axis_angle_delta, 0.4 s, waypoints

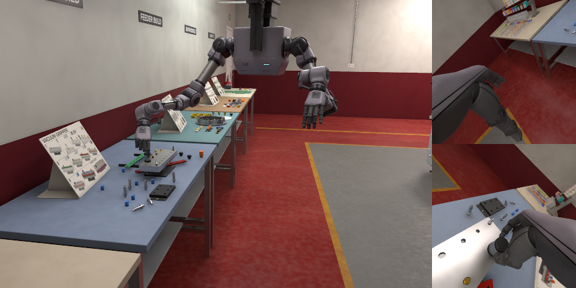R 571 -404 124, 0 -1 -100, 85 53 0, 19, tips 15 23 124, 22 69 125, 5 43 74, -11 40 66, -27 38 59. L 498 375 335, 0 0 -100, -100 0 0, 96, tips 15 12 123, 26 -105 124, 5 -106 125, -16 -106 122, -40 -102 103. Base. Camera 2029 629 615, -89 -40 -24, -41 91 1

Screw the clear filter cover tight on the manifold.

right position: -0.1 -0.1 0.0; rotation: 0.02 0.01 -1.00 26.5; gripper: 0.0; thumb: 0.1 1.4 -0.4; index: -0.1 -1.4 -0.4; middle: 0.0 0.0 -0.3; ring: 0.0 0.0 -0.3; little: 0.0 0.0 -0.3
left position: 0.0 0.0 0.0; index: 0.0 0.0 0.0; middle: 0.0 0.0 0.0
base: 0.0 0.0 0.0
